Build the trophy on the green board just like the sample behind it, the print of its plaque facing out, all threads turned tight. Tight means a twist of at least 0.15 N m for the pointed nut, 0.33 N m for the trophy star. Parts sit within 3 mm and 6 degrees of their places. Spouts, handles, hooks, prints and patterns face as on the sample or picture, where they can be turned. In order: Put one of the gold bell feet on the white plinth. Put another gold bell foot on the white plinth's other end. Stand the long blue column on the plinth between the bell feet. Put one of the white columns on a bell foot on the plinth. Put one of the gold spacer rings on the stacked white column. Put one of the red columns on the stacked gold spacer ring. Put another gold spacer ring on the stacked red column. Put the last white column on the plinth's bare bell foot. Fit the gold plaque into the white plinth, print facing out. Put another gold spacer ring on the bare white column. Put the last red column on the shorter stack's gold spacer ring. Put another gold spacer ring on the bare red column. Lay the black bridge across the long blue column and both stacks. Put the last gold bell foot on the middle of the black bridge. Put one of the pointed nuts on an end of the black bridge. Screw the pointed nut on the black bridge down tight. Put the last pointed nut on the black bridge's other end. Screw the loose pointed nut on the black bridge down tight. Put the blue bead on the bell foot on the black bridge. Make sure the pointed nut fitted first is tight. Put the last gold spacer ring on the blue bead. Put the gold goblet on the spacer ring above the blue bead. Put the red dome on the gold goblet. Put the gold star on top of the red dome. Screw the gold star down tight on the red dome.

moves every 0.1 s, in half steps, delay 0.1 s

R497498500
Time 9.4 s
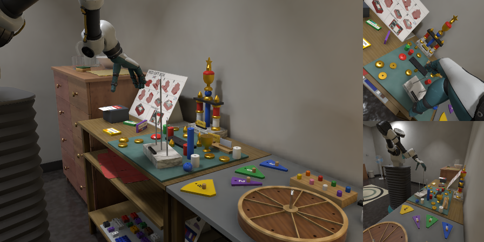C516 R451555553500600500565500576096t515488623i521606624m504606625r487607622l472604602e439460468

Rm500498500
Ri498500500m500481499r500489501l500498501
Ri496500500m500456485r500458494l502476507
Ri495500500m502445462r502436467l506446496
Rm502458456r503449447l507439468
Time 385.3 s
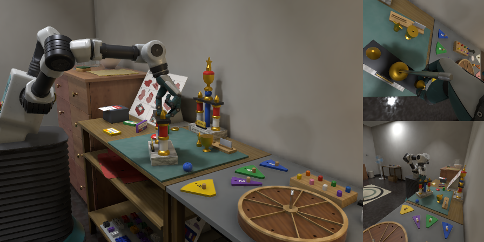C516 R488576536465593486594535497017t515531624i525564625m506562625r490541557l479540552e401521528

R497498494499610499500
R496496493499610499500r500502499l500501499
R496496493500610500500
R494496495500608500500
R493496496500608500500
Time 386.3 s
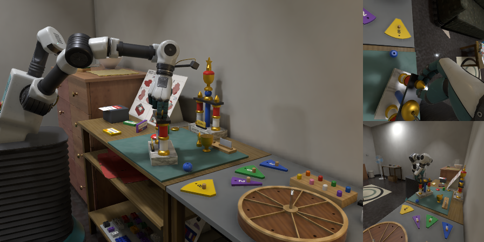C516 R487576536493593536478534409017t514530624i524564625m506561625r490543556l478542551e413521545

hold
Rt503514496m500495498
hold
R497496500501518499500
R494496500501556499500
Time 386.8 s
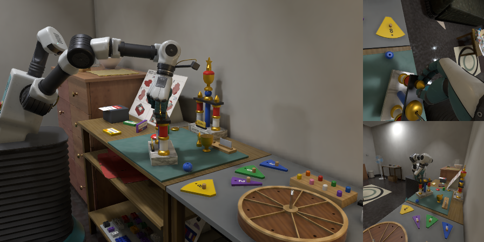C516 R487576536495593537471534410017t514530624i524564625m506562625r490543556l478542551e414521546

R492496500501590499500
R490496502501606499500
R492496503500606500500
R493496502500598500500
R494496503500576500500
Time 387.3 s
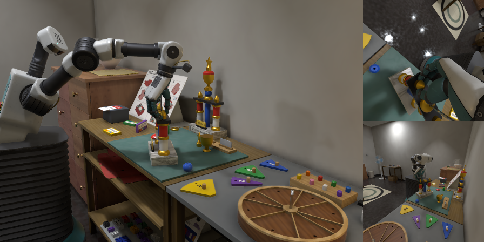C516 R487576536523593528415533459017t514531624i524564625m506562625r490543556l478542551e418524548

R494496500501542499500
hold
Rt504513496
R497496497500500497500
hold
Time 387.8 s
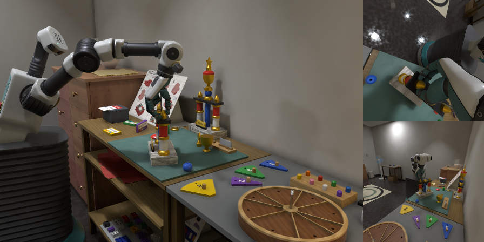C516 R487576536528593524409533475017t514531624i524564625m506562625r490543556l478542551e418525548

hold
R497496497501500499500t503511497i499495499m500495498
Rt501504499i499498499m500498499
Rt500499500i500501500m500501500
Rt500497500i500503500m500503500
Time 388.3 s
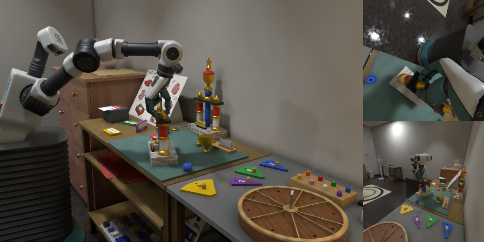C516 R487576536528593524409533476019t514530624i524564625m506562625r490543556l478542551e418525548

Rt501495500i500505500m500505500
Rt501494500i500505500m500507500r500500503l500499501
Rt501496500r500499504l501498505
Ri500502500r500496505l500498504
R496496502500496500500r500498505l501499506
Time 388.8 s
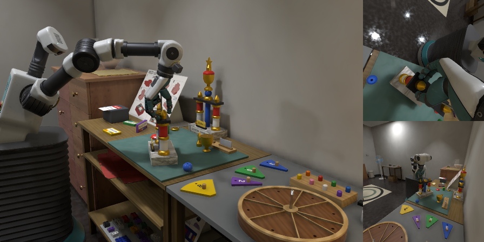C516 R487576536528593524409534476030t515524624i524569625m506570625r490541560l478540554e417525548

R497496500500476500500i499502501r500500504
R499496499500450500500r500501503l501500504
R500498500500418500500r500500502l500500502
R501498499500396500500r500500502
R503498500501386499500
